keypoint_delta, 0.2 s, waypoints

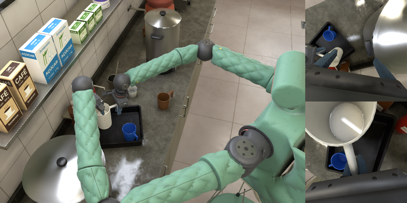R -198 1194 1019, -17 98 -10, -51 0 86, 14. L -282 994 801, 0 100 0, -74 0 -67, 110. Camera 2257, 0 74 67, 100 0 0

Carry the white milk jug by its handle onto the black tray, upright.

R480537483490500510503500486 L500500500500500500500500500
